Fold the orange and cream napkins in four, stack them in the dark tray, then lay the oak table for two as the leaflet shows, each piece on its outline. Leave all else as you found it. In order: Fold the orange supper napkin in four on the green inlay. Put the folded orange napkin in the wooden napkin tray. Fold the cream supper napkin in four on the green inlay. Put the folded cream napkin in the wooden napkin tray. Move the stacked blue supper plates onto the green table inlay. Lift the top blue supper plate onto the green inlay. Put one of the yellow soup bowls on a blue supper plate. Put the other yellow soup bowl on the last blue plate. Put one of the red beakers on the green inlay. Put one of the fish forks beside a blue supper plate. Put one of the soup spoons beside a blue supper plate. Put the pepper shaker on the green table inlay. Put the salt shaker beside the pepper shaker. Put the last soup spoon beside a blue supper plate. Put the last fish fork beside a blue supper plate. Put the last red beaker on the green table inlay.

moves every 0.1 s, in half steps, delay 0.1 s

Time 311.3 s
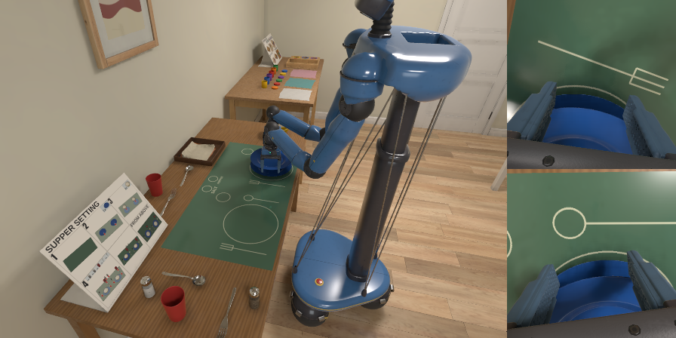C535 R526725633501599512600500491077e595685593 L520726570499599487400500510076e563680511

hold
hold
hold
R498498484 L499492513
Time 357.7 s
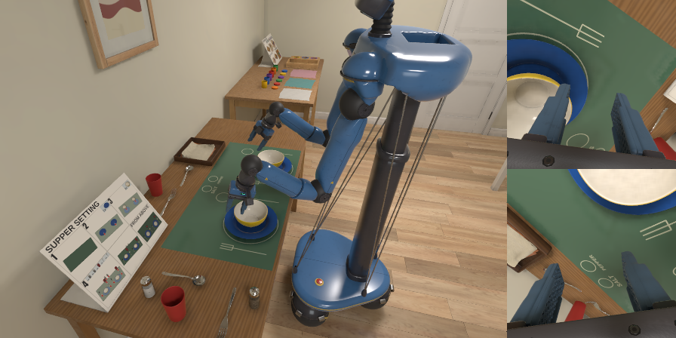C535 R496697591452588505560537429066e594686586 L477699467470595507405471495048e561685477

R418478488480526512500 L484486548499504504500
R418480488480526512505 L486486547500506506496
R417480486480524512500 L488486545498506507500
R420480487480524510505 L488486545497504505497
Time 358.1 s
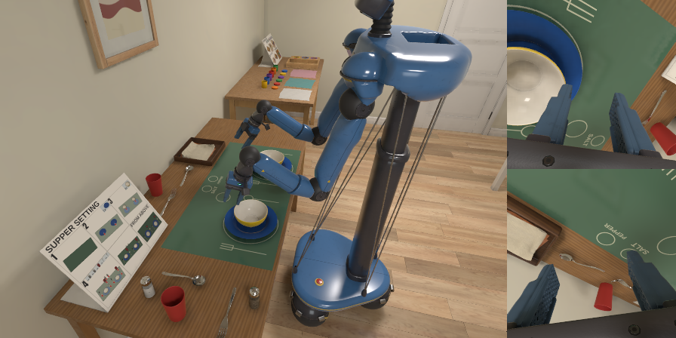C535 R478693588447584502542528414077e579681586 L474696478467594507406467499044e560684479

R418482488480524510500 L486486546499504504500
R416484488480524512506 L486488546500506506500
R416488488480526512500 L487488543500506506500
R418490488480526512505 L489486543500504506495
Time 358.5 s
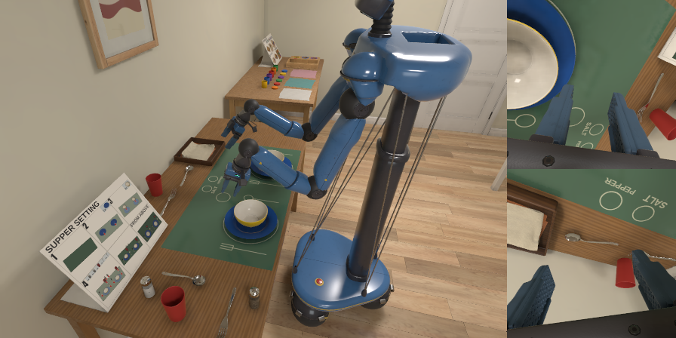C535 R459689585440580500523517404088e566675585 L470693488463593507407463503041e558684482

R420490487482524511500 L489486543499504504500
R426492488484522509500 L490488538499506504500
R446496492488516508500 L493492527499504504500
R468498497491510505500 L496496516
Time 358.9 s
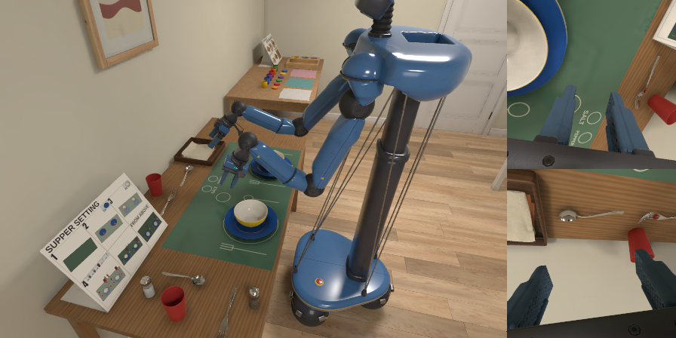C535 R441687582435576500504504400093e555667584 L468691497460591508409459507036e556683484

R487500497 L498496509
hold
R500500500501500502500
hold
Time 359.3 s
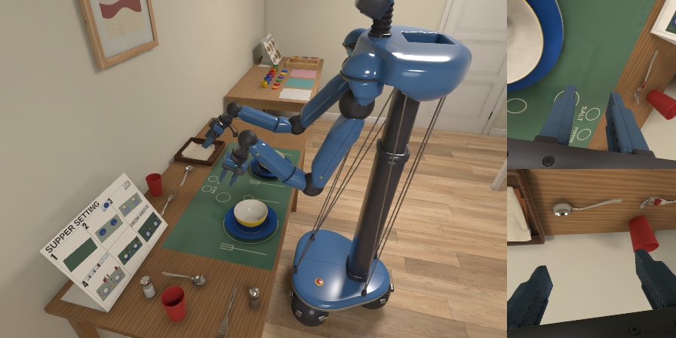C535 R436687582433575500499499400093e552665583 L467690499459591508409458507036e556683485

hold
hold
B503504500
B509512500
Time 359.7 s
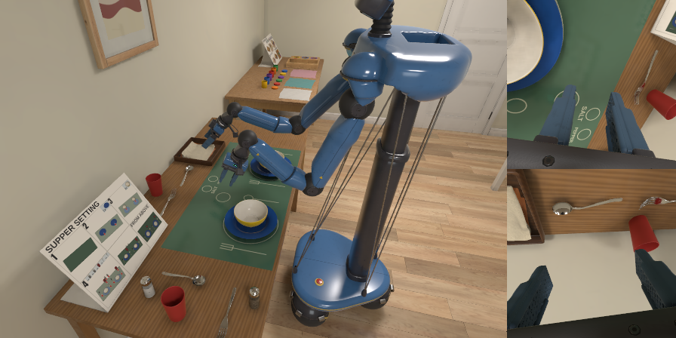C535 R436687582433574500499500400093e552665583 L467690499459591508409458507036e556683485

B515520500
B520527501
B524533501
B528538501
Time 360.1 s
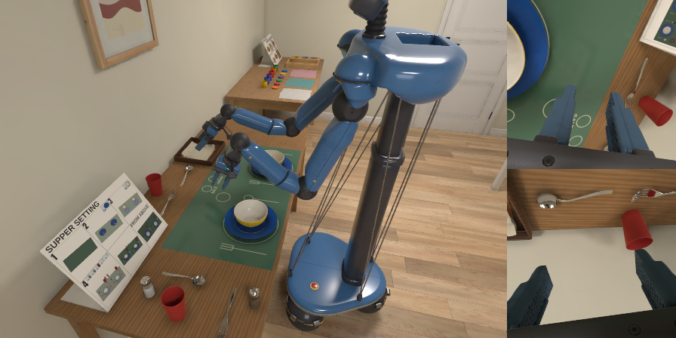C535 R429686576433574500499499400093e544665577 L460690493459591508410458507036e548683479

R500498500 B530541501
B531542500
B531541500
B530540501
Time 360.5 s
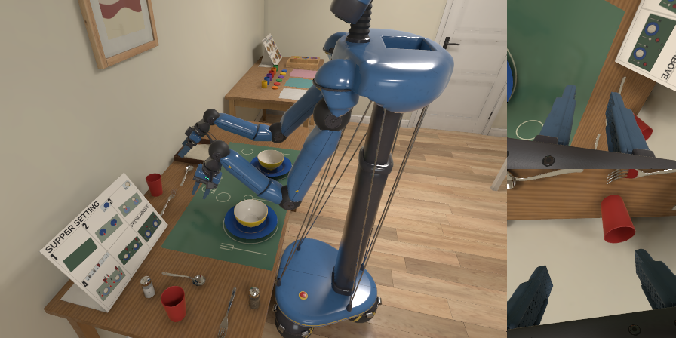C535 R410687561433574500499500400093e527665563 L442690479459591508409458507036e530683465

B527536501
B523531500
B518525500
B513518501
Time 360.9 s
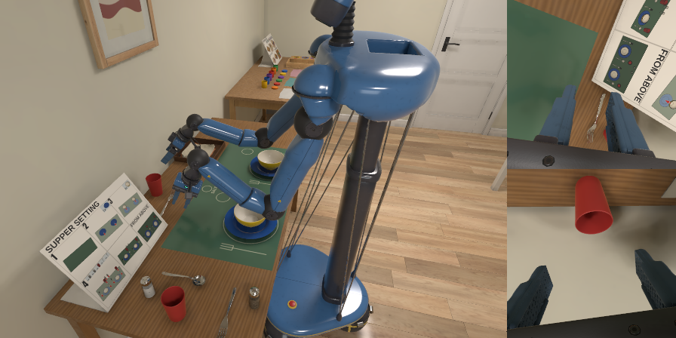C535 R392687547433574500499500400093e511665551 L424690465459591508409459507036e514683453

B507510501
hold
hold
hold
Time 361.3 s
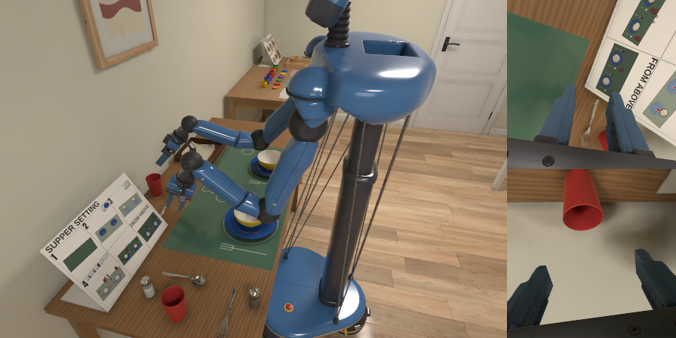C535 R389687544433574500499500400093e506665547 L421690462459591508409458507036e509683448

hold
hold
hold
hold
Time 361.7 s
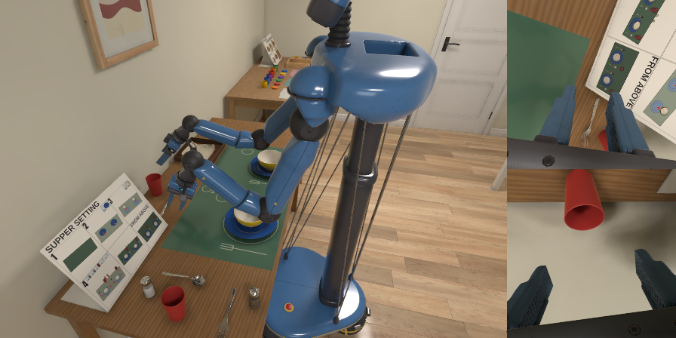C535 R390687545433574500499500400093e506665547 L421690462459591508409458507036e510683449

hold
hold
R500502500 L500502500
R500514500e500514500 L500514500e500514500
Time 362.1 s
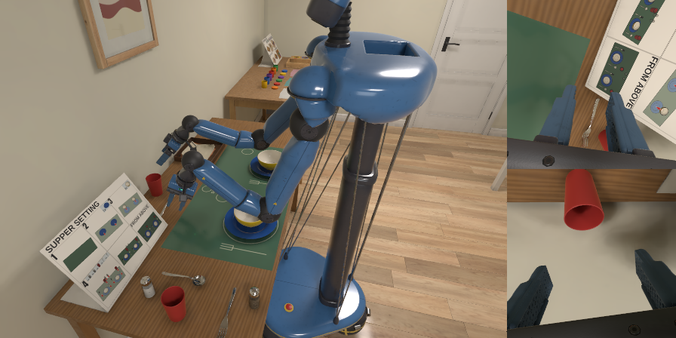C535 R389687545433574500499500400093e506665547 L421690462459591508409458507036e510683449

R500530500e500532500 L500532500e500532500
R500544500e502542499 L500544500e502542499
R500550500e502542499 L500550500e506542498
R500546500e502540499 L500544500e504540499
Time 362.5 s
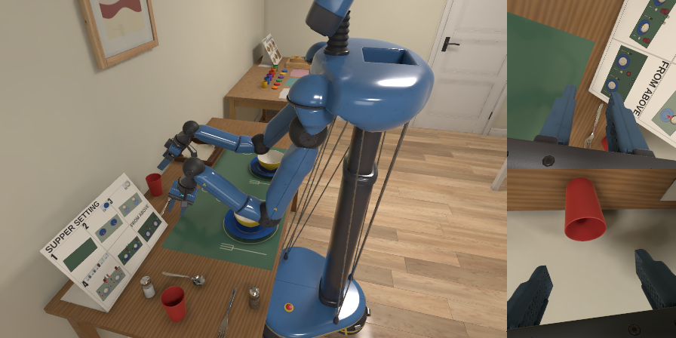C535 R389695544433574500500500400093e506671547 L421698462459591508409458507036e510689449

R502538499e500540500 L502538499e500538500
R502536499e500540500 L502536499e500540500
R500540500e500540500 L500538500e500540500
R500532500e498538501 L500532500e496538501
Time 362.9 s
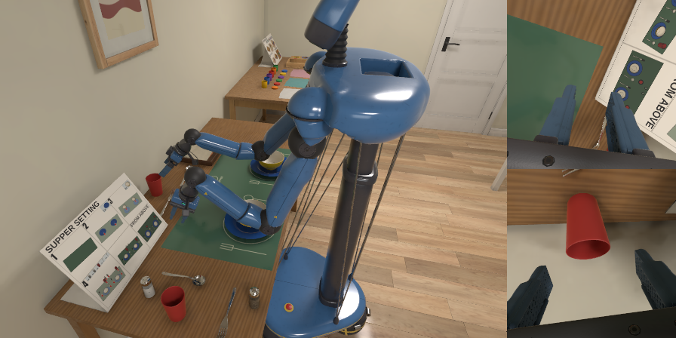C535 R389704544433574500500500400093e506680547 L421707462459591508409458507036e511698448

R500516500e498530501 L500518500e492530502
hold
R500498500
hold
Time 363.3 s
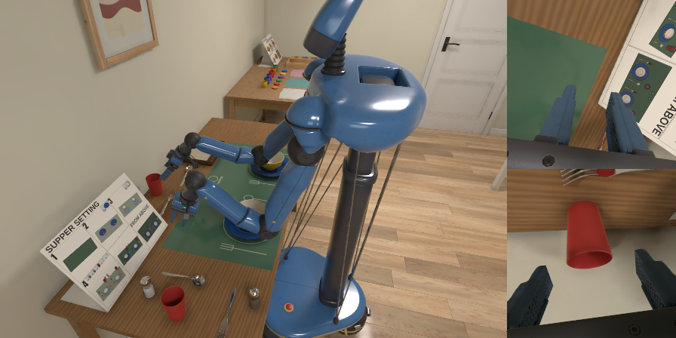C535 R389707544433574500500500400093e506686547 L421711462459591508409458507036e509704449

hold
hold
R496504501
R492510500
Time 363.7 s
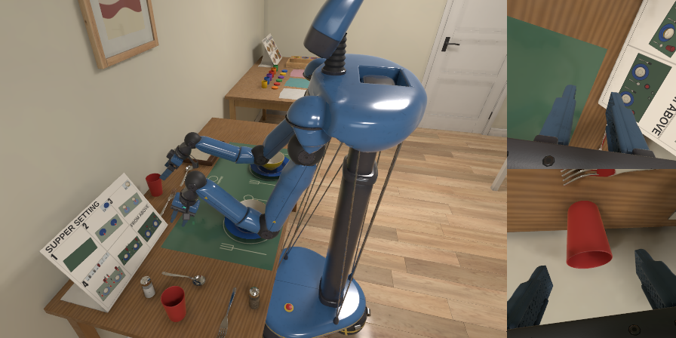C535 R389707544433574500500500400093e506686547 L421711462459591508409458507036e509704449

R486516502
R480522501
R474524503
R474526503
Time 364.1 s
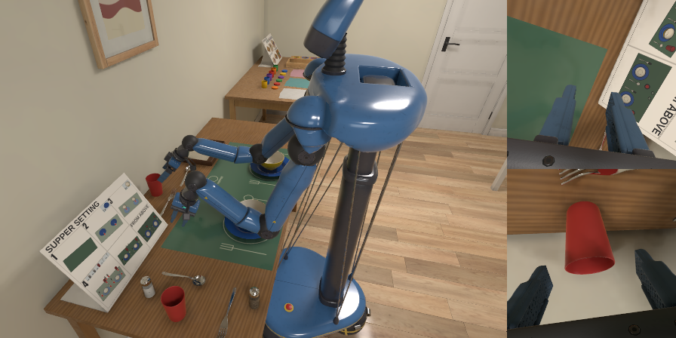C535 R385712545433574500500500400093e504684547 L421711462459591508409458507036e509704449

R474526503
R473526501
R473526501
R474526503
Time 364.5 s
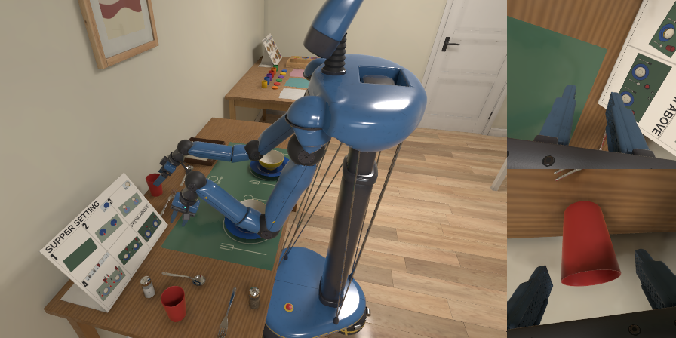C535 R379718545433574500500500400093e499679547 L421711462459591508409458507036e509704449

R474526503
R474526503
R474524503500502500500
R478522502
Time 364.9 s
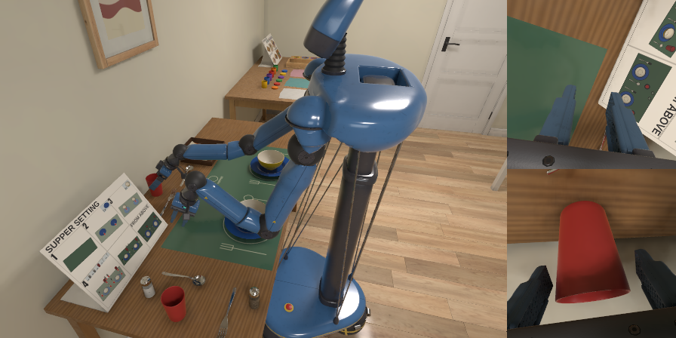C535 R373724546433574500499500400093e493672547 L421711462459591508409458507036e509704449

R484516500
R490510501
R496504499
hold
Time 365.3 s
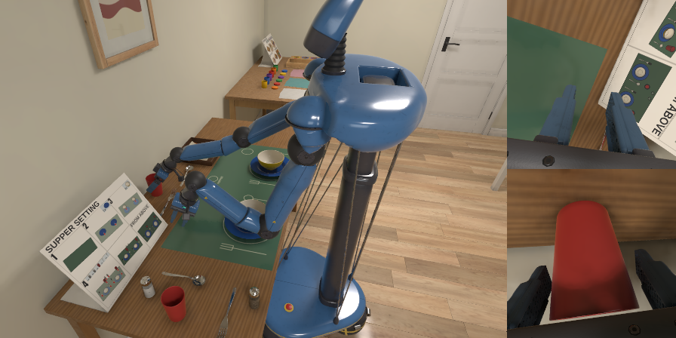C535 R369727546433574501499500400093e486662547 L421711462459591508409458507036e509704449

hold
hold
R502500499500500500496
hold
hold
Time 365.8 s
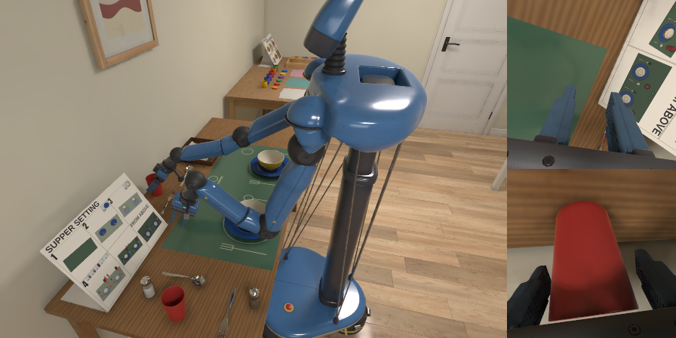C535 R370727546433574501499500400093e486661547 L421711462459591508409458507036e509704449

hold
hold
R500498500500500500496
hold
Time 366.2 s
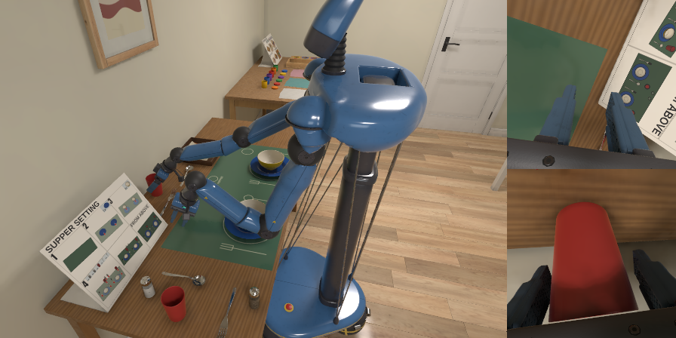C535 R370727546433574501499500400089e486662547 L421711462459591508409458507036e509704449

R500500500500500500496
hold
R500498500500500500496
hold
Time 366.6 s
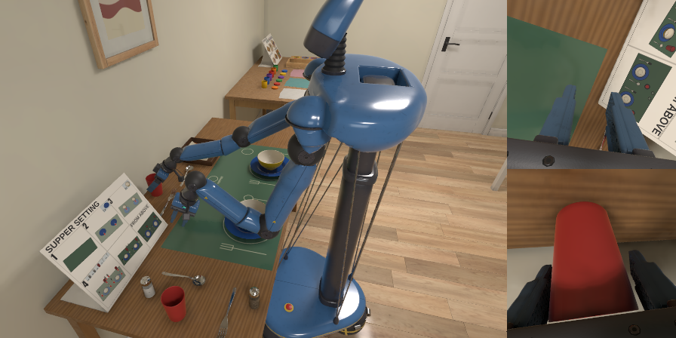C535 R369727546433574501499500400081e486661547 L421711462459591508409458507036e509704449

R501500502500500500496
hold
R502500499500500500496
hold
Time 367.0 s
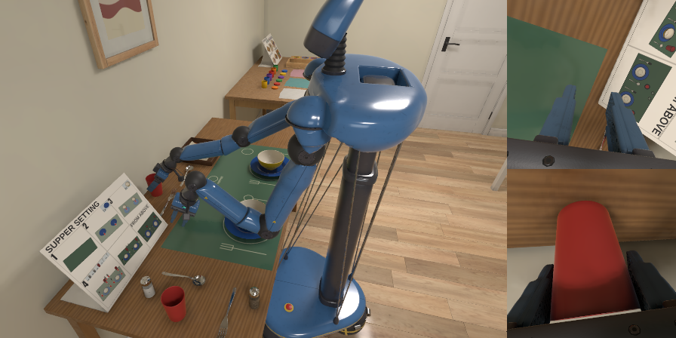C535 R369727546433574501499500400076e485661547 L421711462459591508409458507036e509704449

hold
R500500500
hold
hold
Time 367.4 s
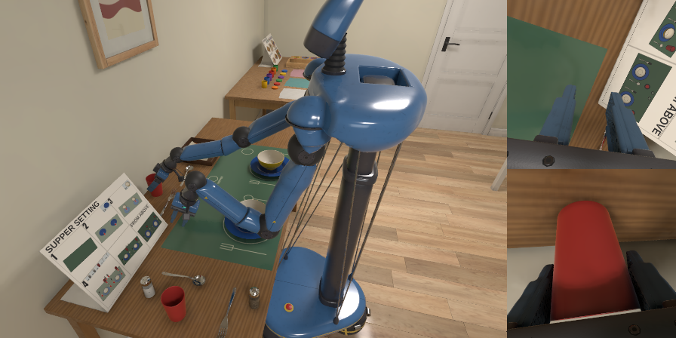C535 R370727546433574501499500400076e486661547 L421711462459591508409458507036e509704449

R502488501
R507474502
R514460506
R526452512502500499500
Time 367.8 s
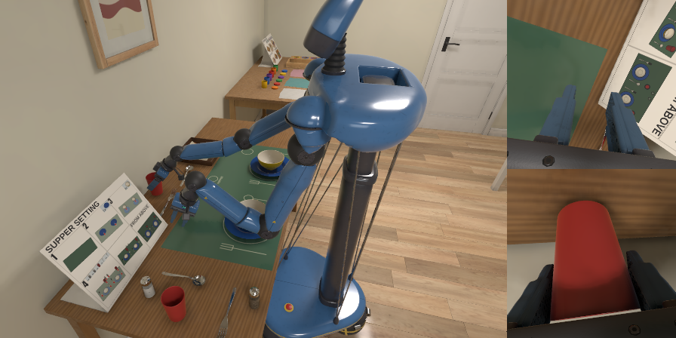C535 R370725546433574501499500400076e488665547 L421711462459591508409458507036e509704449

R541460522
R555470533
R566478542
R570484549
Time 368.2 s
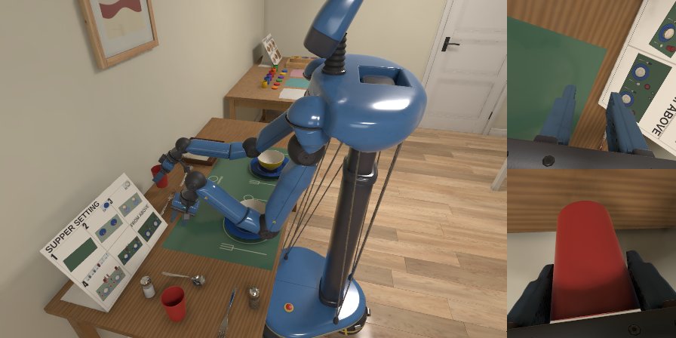C535 R379716551433575501499500400076e498678549 L421711462459591508409458507036e509704449

R568492552
R564496551
R559498550
R557498551
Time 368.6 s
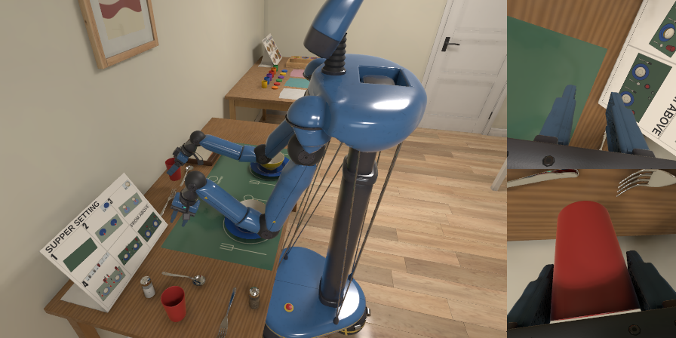C535 R392713561433574501499500400076e510690554 L421711462459591508409458507036e509704449

R558500553
R557500555
R557500555
R555498556
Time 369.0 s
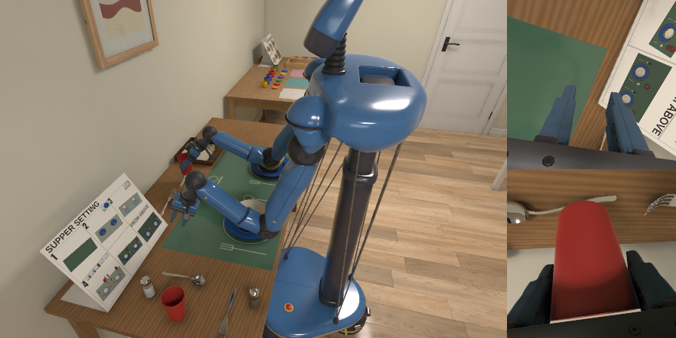C535 R406713572433575501499500400076e520696558 L421711462459591508409458507036e509704449

R555498556500500500500
R555500556
R555500556
R555500557
